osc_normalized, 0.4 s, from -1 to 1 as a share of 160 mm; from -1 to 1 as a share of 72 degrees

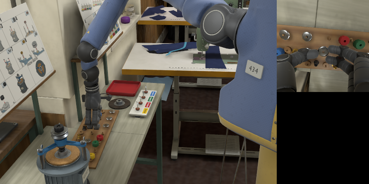R 313 -754 53, -1 -1 -100, 73 69 -1, 19, tips 0 -22 159, 15 22 161, -15 18 159. Base. Camera 1062 538 936, -55 -71 -44, -78 63 -4

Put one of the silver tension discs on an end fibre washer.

[-0.595, 0.027, 0.083, 0.001, 0.001, 0.076, 0.94, 0.000, 0.000, 0.000, 0.000, 0.000, 0.000, 0.000, -0.004, -0.006, 0.000, 0.000, 0.000]
